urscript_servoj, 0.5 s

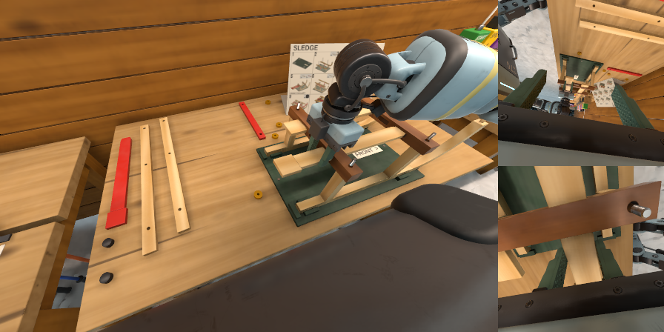R joints 126 66 -89 126 -83 94 -31, 408 -294 188, 0 1 -100, -100 -1 0, 42. L joints 148 78 -95 97 -39 93 119, 428 357 373, 0 -71 -71, 100 -1 0, 96. Torso joints 381. Base. Head -20 52. Camera 194 -26 516, 58 -21 -79, -34 -94 0
servoj([2.1947, 1.1581, -1.5558, 2.1968, -1.4521, 1.6365, -0.5338]) # right
rq_move(159) # right
servoj([2.5864, 1.3679, -1.6569, 1.6855, -0.6829, 1.6269, 2.0839]) # left
rq_move(33) # left
set_torso([0.381])
set_base([0.000, 0.000, 0.0000])
set_head([-0.3482, 0.9080])

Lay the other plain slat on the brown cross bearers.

servoj([2.1936, 1.1803, -1.5515, 2.1932, -1.4522, 1.6420, -0.5596]) # right
rq_move(182) # right
set_base([0.000, 0.000, 0.0001])
